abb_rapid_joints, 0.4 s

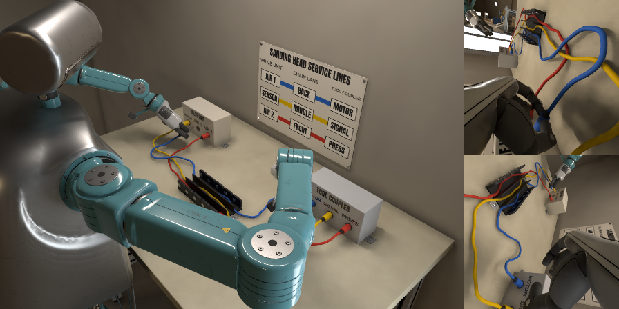R joints 103 76 -97 117 88 -39 -45, 522 -285 141, 50 -13 -85, 25 97 0, 21, tips 16 22 106, 17 71 108, 6 44 74. L joints 88 65 -98 98 111 -27 -88, 562 269 38, 58 0 -82, 0 100 0, 4, tips 19 -33 107, 20 -58 109, 6 -45 62. Torso joints 257. Base. Camera -93 -777 774, 53 64 -56, 77 -64 0
T_ROB_R: MoveAbsJ [103.0,75.5,-97.5,116.9,88.3,-38.9,-44.7], vmax, fine, tool0;
T_ROB_R: g_MoveTo 20.6;
T_ROB_R: Set_thumb [16.4,22.0,106.4];
T_ROB_R: Set_index [16.9,71.4,107.7];
T_ROB_R: Set_middle [6.3,43.9,74.1];
T_ROB_L: MoveAbsJ [87.6,64.7,-98.4,98.3,111.1,-26.8,-87.8], vmax, fine, tool0;
T_ROB_L: g_MoveTo 3.6;
T_ROB_L: Set_thumb [18.8,-32.9,106.8];
T_ROB_L: Set_index [20.4,-57.7,108.6];
T_ROB_L: Set_middle [6.3,-45.3,62.4];
Set_torso [256.9];
Set_base [0.0,0.0,0.0];

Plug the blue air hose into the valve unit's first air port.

T_ROB_R: g_MoveTo 20.8;
T_ROB_R: Set_thumb [16.6,22.0,105.9];
T_ROB_R: Set_index [16.6,71.0,107.6];
T_ROB_R: Set_middle [6.3,44.0,73.7];
T_ROB_L: MoveAbsJ [88.5,61.3,-99.9,92.9,116.0,-29.4,-90.6], vmax, fine, tool0;
T_ROB_L: g_MoveTo 0.0;
T_ROB_L: Set_thumb [20.0,-46.2,100.1];
T_ROB_L: Set_index [21.1,-42.4,98.9];
T_ROB_L: Set_middle [6.3,-45.3,62.3];
